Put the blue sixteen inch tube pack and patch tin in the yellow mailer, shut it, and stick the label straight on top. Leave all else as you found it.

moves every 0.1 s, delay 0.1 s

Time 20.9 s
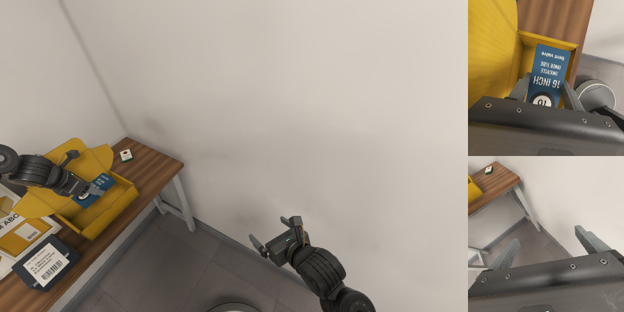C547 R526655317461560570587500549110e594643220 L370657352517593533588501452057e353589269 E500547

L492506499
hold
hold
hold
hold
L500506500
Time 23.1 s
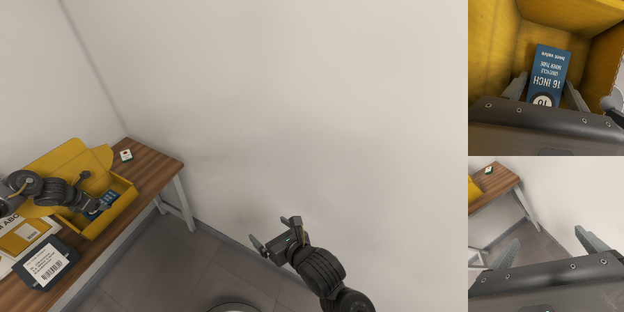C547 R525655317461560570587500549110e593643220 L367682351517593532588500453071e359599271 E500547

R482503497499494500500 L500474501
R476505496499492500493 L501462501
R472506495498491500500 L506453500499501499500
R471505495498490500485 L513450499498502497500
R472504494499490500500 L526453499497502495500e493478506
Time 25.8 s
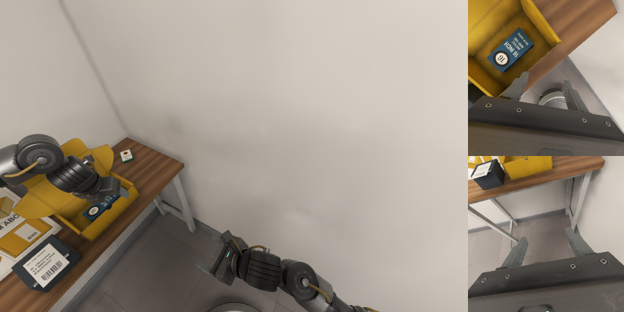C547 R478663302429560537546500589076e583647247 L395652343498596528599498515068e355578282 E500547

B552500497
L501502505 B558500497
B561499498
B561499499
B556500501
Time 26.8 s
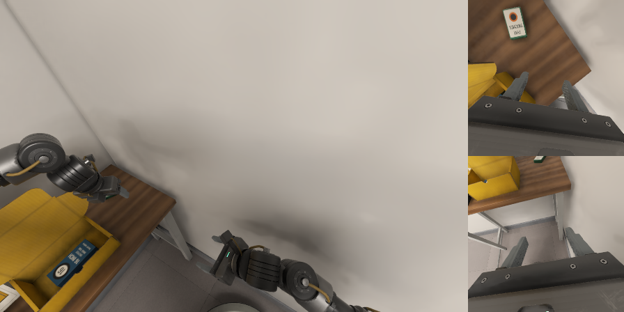C547 R478664301429560537546500589076e583646244 L395653342497596526599499515068e355578280 E500547

hold
hold
hold
hold
hold
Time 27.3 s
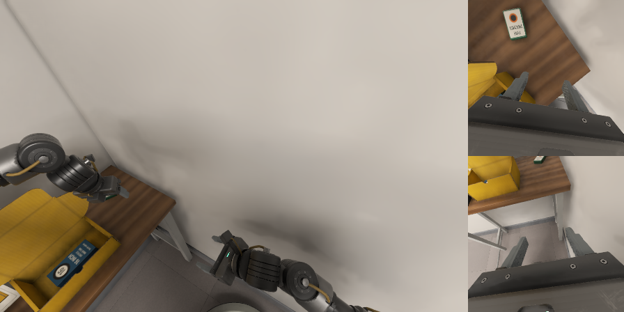C547 R478663302429560537546500589076e583647246 L395653343497596527599499515068e355578282 E500547

hold
L498501507501499498500e500497501
L495503518501497497500e500495503
L489507532502494495500e505498509
L485509542501490494500
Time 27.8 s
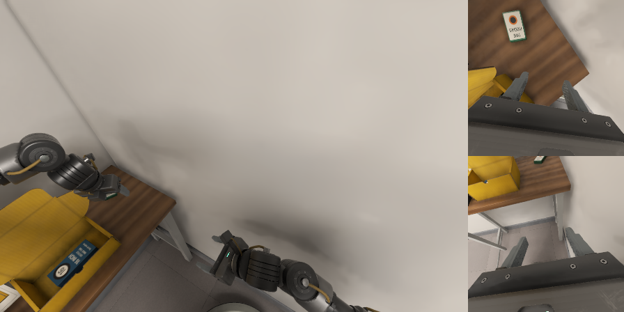C547 R478663302429560537546500589076e583647246 L394654346499596528599496516068e355578283 E500547

L475512544499486496500
L467513541498484499500
L457516530496483502500
L451517521495483503500
L452515511495485504500
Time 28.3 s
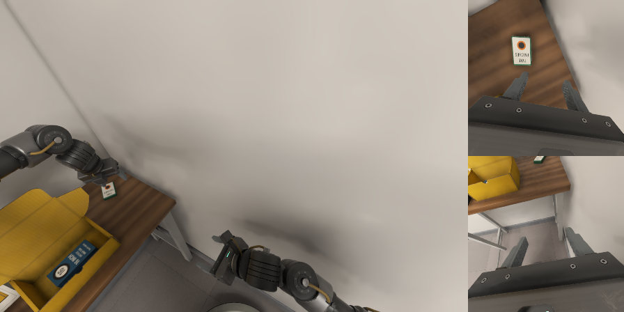C547 R478663302429560537546500589076e583647246 L380660365498597525592492538068e362580292 E500547

L458512504496488504500
L473507501497492503500
L486504500
hold
L498500499500499501500
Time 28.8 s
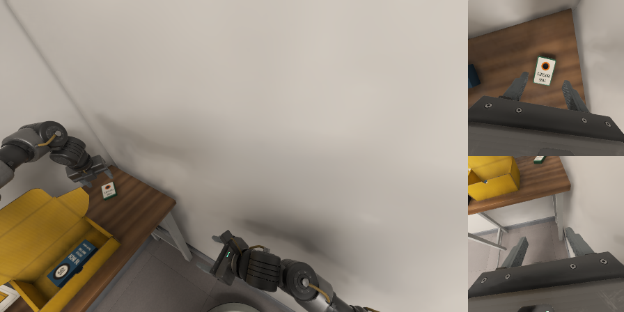C547 R478663302429560537546500589076e583647246 L363665368490598518584499554068e368580298 E500547

hold
hold
hold
L500506501
L500514502
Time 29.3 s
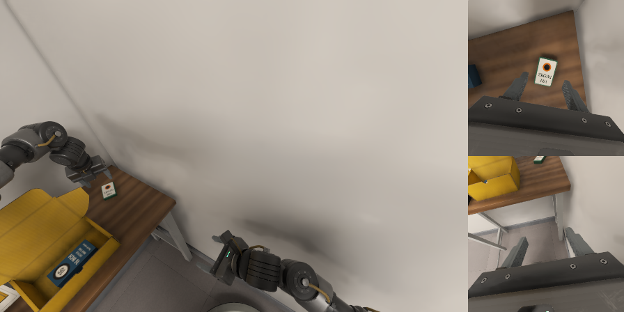C547 R478663302429560537546500589076e583647246 L363665368489598518584500555068e368580298 E500547

L500524502500501500500
L500530503
L499532503
L499530504
L499523503
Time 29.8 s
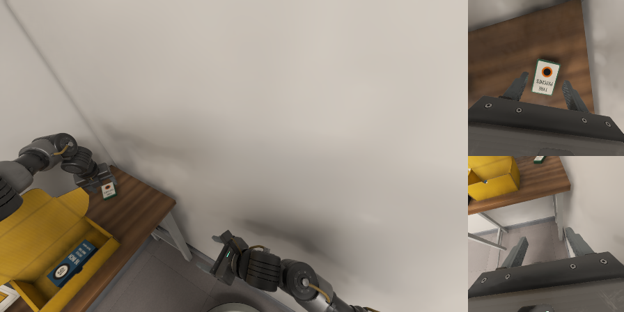C547 R478663302429560537546500589076e583647246 L362678369489598517584500554068e373586301 E500547

L499516501500500501500
L499508501
hold
hold
hold
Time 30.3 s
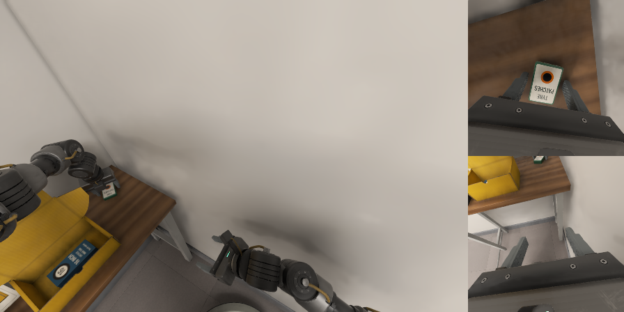C547 R478663302429560537546500589076e583647246 L362684370488598517584500554068e378590303 E500547

L500499500500500500497
hold
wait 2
L500500500500500500497
hold
L500500500500500500497
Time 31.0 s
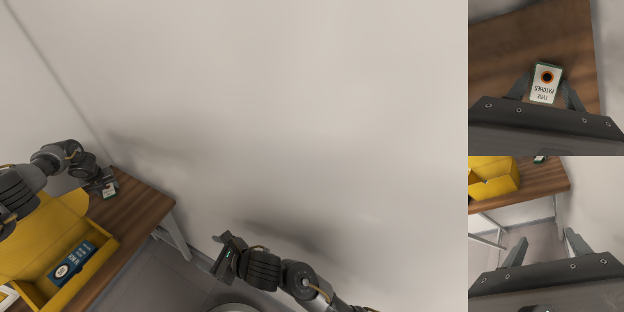C547 R478663302429560537546500589076e583647246 L362684370488598517584500554062e378590303 E500547

hold
L500500500500500500497
hold
L500500500500500500497
hold
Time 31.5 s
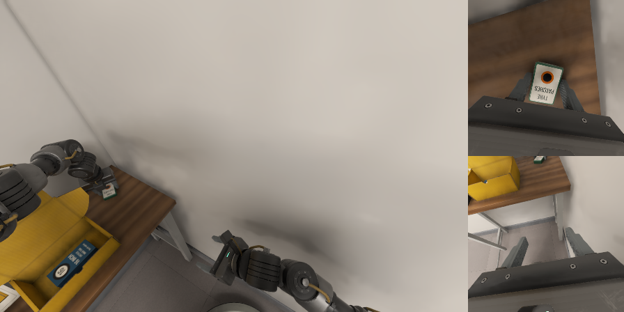C547 R478663302429560537546500589076e583647246 L362684370488598517584500554056e378590304 E500547

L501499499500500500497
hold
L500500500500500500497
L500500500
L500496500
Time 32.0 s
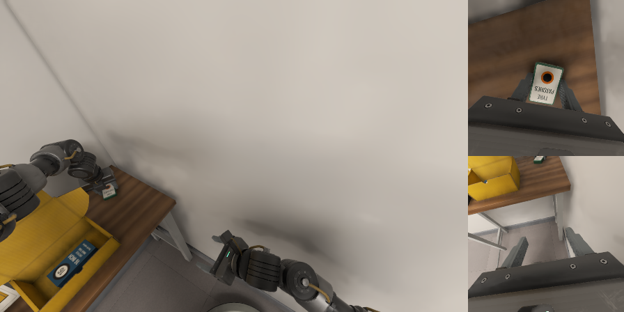C547 R478663302429560537546500589076e583647246 L362684370488598517584500554051e378590303 E500547

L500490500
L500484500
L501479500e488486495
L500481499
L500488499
